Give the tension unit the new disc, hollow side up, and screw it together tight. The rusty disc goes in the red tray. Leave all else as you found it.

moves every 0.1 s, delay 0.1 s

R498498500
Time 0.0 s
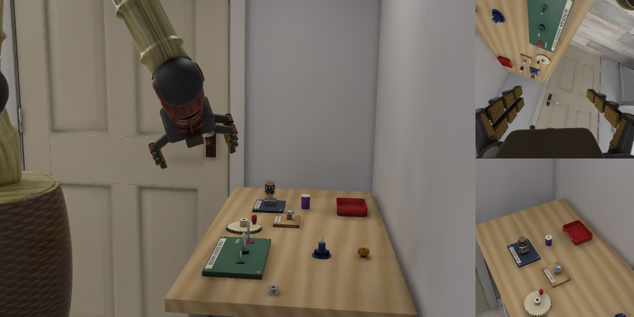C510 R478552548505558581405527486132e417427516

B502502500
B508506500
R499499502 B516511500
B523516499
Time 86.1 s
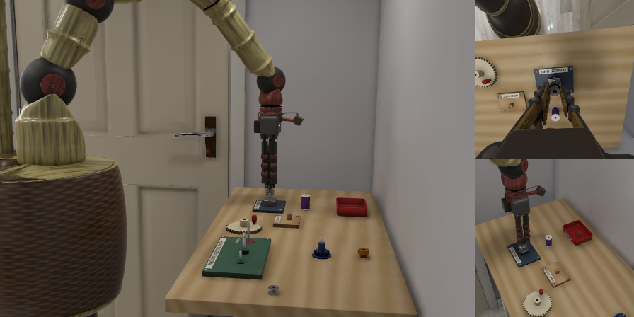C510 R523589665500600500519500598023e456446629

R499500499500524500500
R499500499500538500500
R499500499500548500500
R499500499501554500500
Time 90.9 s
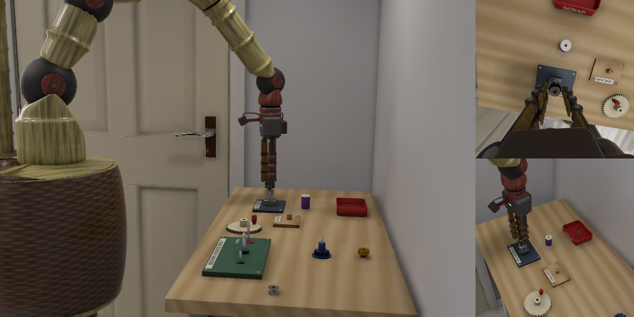C510 R523590665500600500519500402032e456446629

R499498499500444500500
R499498500500445499500
R499499499500445499500
R499499499499445500500
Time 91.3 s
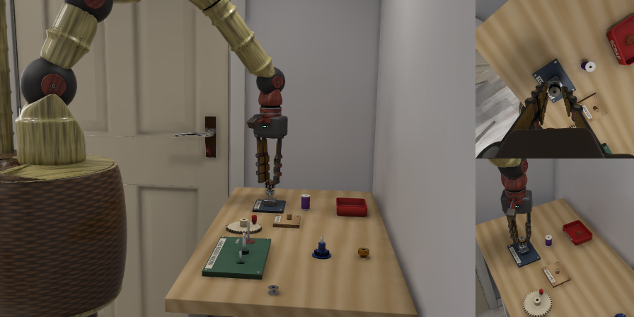C510 R523589665500600501584500445032e456446629

R499498499499445500500
R500498500500445500500
R500498500500445500500
R499498499500445499500
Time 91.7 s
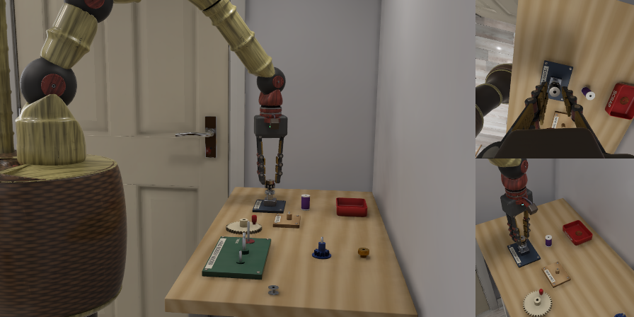C510 R523590665499600500598501522032e456446629

R499498499500445499500
R499498499499445500500
R499498499499444500481
R499498500500444500500
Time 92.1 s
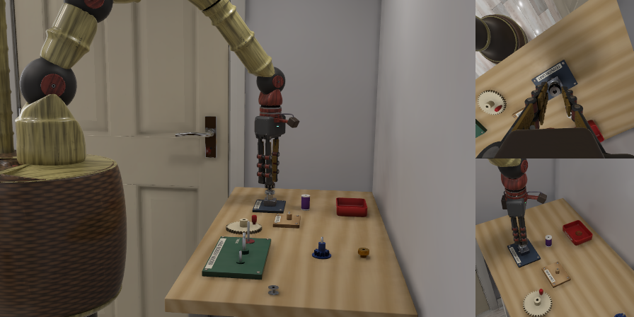C510 R523589665499600500552501585032e456446629

R499499499500449500500
R500498499500468500500
R500498499500487500500
hold
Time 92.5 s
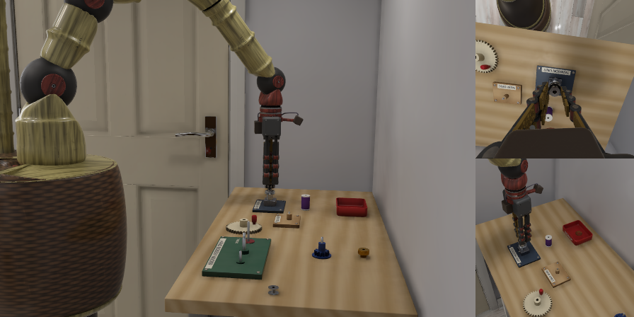C510 R523589665499600500496500600024e456446629

hold
hold
hold
R499499499500523499500
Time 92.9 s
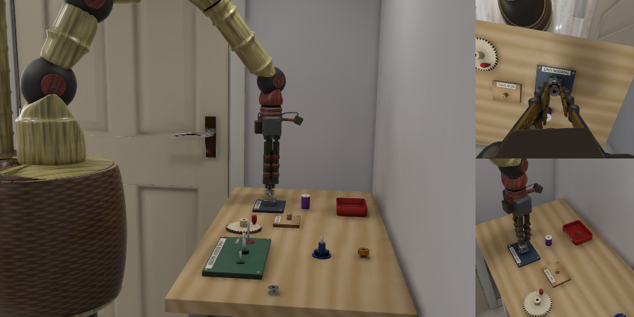C510 R523589665499600500495500600023e456446629

R499499499500545500500
R499499499501554500500
R499499499501555500500
R499499499501555500500
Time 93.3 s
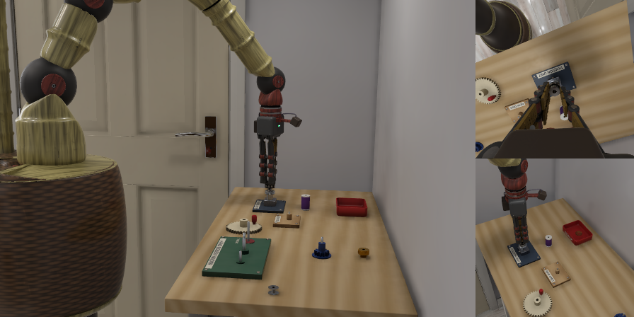C510 R523589665500600500544500590023e456446629

R499499499501555500500
R499499499501555500500
R499499499501556500500
R499499500501556500500
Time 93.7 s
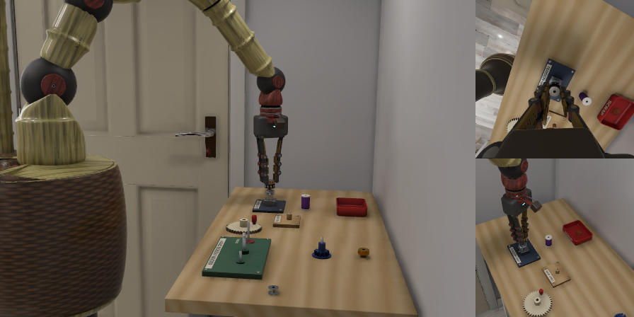C510 R523589665500600500595500531023e456446629

R499499500501555500500
R499499500501555500500
R499499500501555500500
R499499500501555500500
